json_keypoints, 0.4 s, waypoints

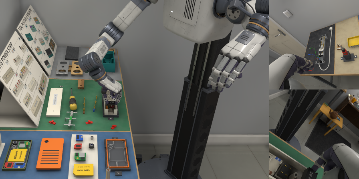R 382 -102 75, 1 -1 -100, -84 55 -2, 14, tips 15 27 124, 15 68 125, 6 45 63, -10 43 56, -22 42 51. L 428 455 466, 0 0 -100, -100 0 0, 96, tips 15 12 123, 21 -106 124, 4 -106 125, -13 -107 122, -28 -104 102. Base. Camera 1131 881 846, -58 -65 -49, -78 62 10
{"right": {"points": [381.0, -100.7, 194.8, 396.7, -111.2, 75.1, 368.2, -92.5, 74.6], "thumb": [14.8, 27.3, 123.8], "index": [14.7, 68.3, 125.1], "middle": [6.3, 44.7, 62.9], "ring": [-10.0, 43.0, 55.9], "little": [-21.8, 41.7, 50.6]}, "left": {"points": [428.3, 454.8, 586.1, 370.4, 454.9, 466.1, 486.4, 454.8, 466.2], "thumb": [15.0, 12.0, 123.1], "index": [21.1, -105.6, 124.2], "middle": [4.0, -106.2, 125.3], "ring": [-12.6, -106.9, 121.5], "little": [-28.2, -104.4, 102.2]}, "base": [0.0, 0.0, 0.000]}

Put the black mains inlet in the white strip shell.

{"right": {"points": [384.3, -98.7, 188.6, 392.9, -106.7, 68.7, 375.7, -95.8, 68.5], "thumb": [16.5, 48.1, 117.0], "index": [18.1, 47.1, 118.7], "middle": [6.3, 44.7, 62.8], "ring": [-10.1, 43.2, 55.7], "little": [-21.4, 41.7, 50.5]}, "left": {"points": [428.4, 455.0, 586.1, 370.4, 455.0, 466.1, 486.4, 454.9, 466.1]}, "base": [0.0, 0.1, 0.000]}
